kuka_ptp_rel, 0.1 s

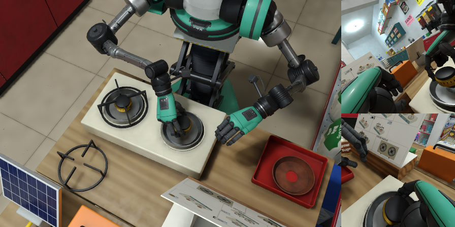R joints 82 28 -68 105 -124 67 -110, 527 82 140, -11 44 -89, 97 23 -1, 60, tips 15 9 125, 23 84 125, 6 85 126, -10 43 56, -22 42 51. L joints 26 49 6 118 79 -57 -12, 549 229 201, 41 -39 -83, -69 47 -56, 14, tips 15 -32 124, 21 -61 125, 4 -61 126, -12 -62 121, -28 -64 109. Torso joints 188. Base. Camera 1040 279 1150, -46 -22 -86, -38 93 -3

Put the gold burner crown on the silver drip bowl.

R: PTP_REL {A1 -0.24, A2 -0.04, A3 -0.19, A4 -0.21, A5 -0.25, A6 -0.33, A7 -0.08}
R: GRIP(45.3)
L: GRIP(14.0)
